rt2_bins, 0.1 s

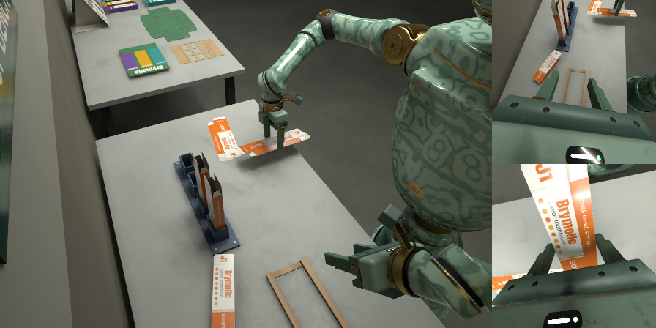R 356 -417 65, 1 14 -99, -5 99 14, 77. L 517 161 289, 15 -74 -66, -98 -1 -21, 55. Base. Camera 813 419 847, -28 -67 -68, -91 41 -2

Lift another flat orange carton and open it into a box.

0 130 133 129 130 124 151 81 128 128 128 128 128 128 128 128 128 128
